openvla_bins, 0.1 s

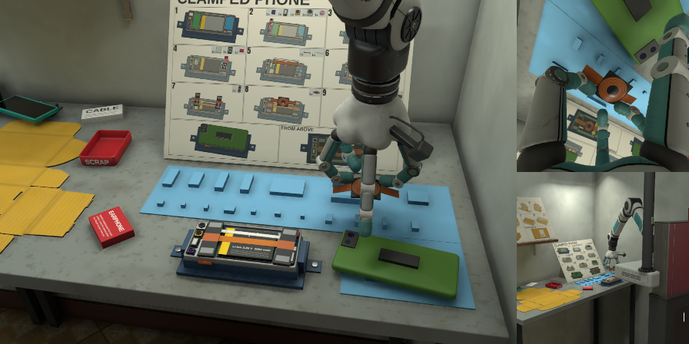R 161 11 718, 6 77 64, -88 -26 40, 37, tips 0 -29 133, 110 -36 132, 15 21 133, -15 19 133, -108 -35 134. Base. Camera 485, -4 -82 -57

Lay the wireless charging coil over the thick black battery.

116 131 124 128 128 128 56 128 128 128 128 128 128 128 128 128 128 128 128 128 128 128 128 128 128
